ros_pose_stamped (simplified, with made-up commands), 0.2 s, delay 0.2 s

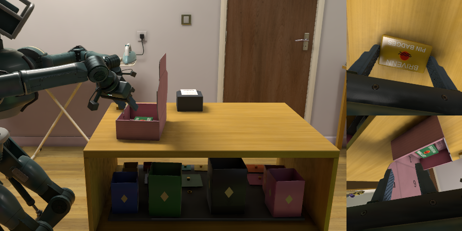R 569 -207 158, 32 64 -70, -90 44 0, 40. L 439 317 19, 20 1 -98, 1 -100 -1, 86. Base. Camera 791 -1368 483, -6 95 -29, 100 6 0
right_pose: {position: {x: 0.5690, y: -0.2074, z: 0.1575}, orientation: {x: -0.487, y: 0.782, z: 0.205, w: 0.331}}
right_gripper: {position: 0.0402}
left_pose: {position: {x: 0.4389, y: 0.3167, z: 0.0188}, orientation: {x: -0.995, y: -0.002, z: -0.099, w: 0.005}}
left_gripper: {position: 0.0860}
base: {forward: 0.0000, left: 0.0000, turn_left: 0.000}

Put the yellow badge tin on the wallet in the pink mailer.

right_pose: {position: {x: 0.5690, y: -0.2072, z: 0.1575}, orientation: {x: -0.488, y: 0.782, z: 0.204, w: 0.330}}
left_pose: {position: {x: 0.4424, y: 0.3100, z: 0.0387}, orientation: {x: -0.995, y: -0.003, z: -0.099, w: 0.005}}
left_gripper: {position: 0.0824}
base: {forward: 0.0000, left: 0.0001, turn_left: 0.000}
